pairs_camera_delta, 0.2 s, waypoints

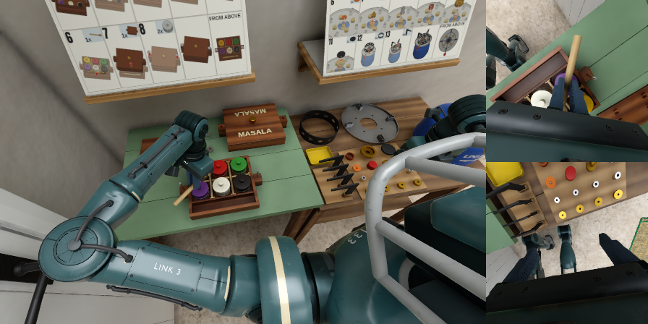R 462 19 606, 3 54 84, 100 -6 1, 110. L -146 63 645, -13 70 70, -78 -51 36, 11. Base. Camera 686, -3 -54 -84

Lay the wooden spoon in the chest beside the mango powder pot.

R: position x=+0 y=+0 z=+0 | L: position x=+30 y=+11 z=+0 rotation rx=+0.3 ry=+8.3 rz=+11.9 grip=-11 | base forward=+0 left=+0 turn_left=+0.0
